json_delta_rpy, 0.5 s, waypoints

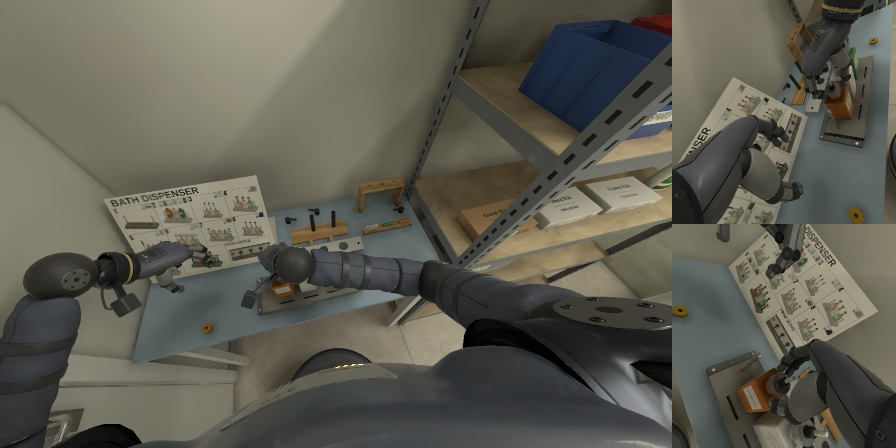R 399 82 144, 0 -1 -100, 85 53 -1, 37, tips 16 21 124, 24 72 125, 6 73 125, -10 43 58, -21 40 52. L 411 274 216, 0 0 -100, -71 71 0, 62, tips 15 -8 125, 24 -85 125, 6 -85 125, -10 -40 66, -21 -39 60. Base. Camera 120 -18 738, 56 -13 -82, -23 -97 0

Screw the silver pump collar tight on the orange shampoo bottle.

{"right": {"position": {"x": -0.3, "y": 1.8, "z": 0.0}, "rotation": {"roll": 0.8, "pitch": 0.2, "yaw": 58.5}, "grip": 0.39, "thumb": {"thumb_x": -0.5, "thumb_y": 0.1, "thumb_z": 0.0}, "index": {"index_x": 0.0, "index_y": 0.7, "index_z": 0.0}, "middle": {"middle_x": 0.0, "middle_y": 0.7, "middle_z": 0.0}, "ring": {"ring_x": 0.0, "ring_y": -1.4, "ring_z": 5.8}, "little": {"little_x": 0.6, "little_y": -1.2, "little_z": 6.9}}, "left": {"position": {"x": 0.0, "y": 0.7, "z": 0.0}, "thumb": {"thumb_x": 0.0, "thumb_y": -0.3, "thumb_z": 0.0}, "index": {"index_x": 0.0, "index_y": -0.7, "index_z": 0.0}, "middle": {"middle_x": 0.0, "middle_y": 0.2, "middle_z": 0.0}, "ring": {"ring_x": -0.1, "ring_y": -0.1, "ring_z": -0.7}, "little": {"little_x": 0.3, "little_y": 0.0, "little_z": 0.1}}, "base": {"forward": 0.0, "left": -0.1, "turn_left": 0.0}}
